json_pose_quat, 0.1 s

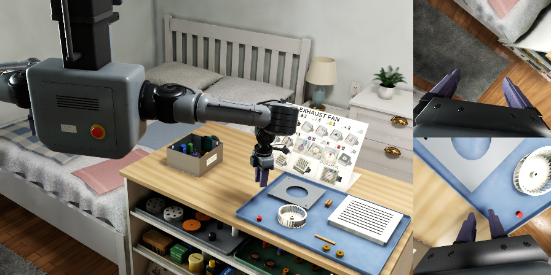R 301 -527 96, 0 -1 -100, -85 -52 0, 30. L 331 401 181, 1 0 -100, 0 -100 0, 94. Base. Camera -1196 -618 1004, 88 18 -44, 21 -98 2
{"right": {"position": [0.301, -0.527, 0.096], "rotation": [0.001, 0.872, -0.489, 0.003], "gripper": 0.030}, "left": {"position": [0.331, 0.401, 0.181], "rotation": [0.000, 1.000, -0.002, 0.004], "gripper": 0.094}, "base": [0.000, 0.000, 0.000]}

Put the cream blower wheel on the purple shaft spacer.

{"right": {"position": [0.268, -0.570, 0.086], "rotation": [0.002, 0.877, -0.481, 0.003]}, "left": {"rotation": [0.000, 1.000, -0.002, 0.003]}}
